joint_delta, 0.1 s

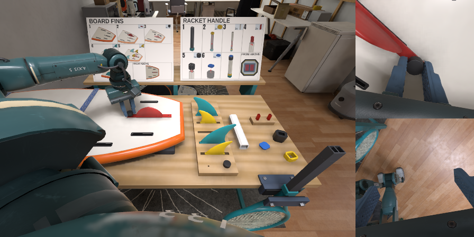R joints -21 125 28 90 122 -93 15, 424 -416 327, 0 0 -100, 0 -100 0, 110. L joints 82 95 -90 106 -92 82 82, 340 503 95, 0 0 -100, -94 33 0, 23. Torso joints 368. Base. Head 39 43. Camera 94 52 501, 57 46 -68, 63 -78 0

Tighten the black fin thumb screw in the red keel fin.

L484499515502497501228489 B500500500
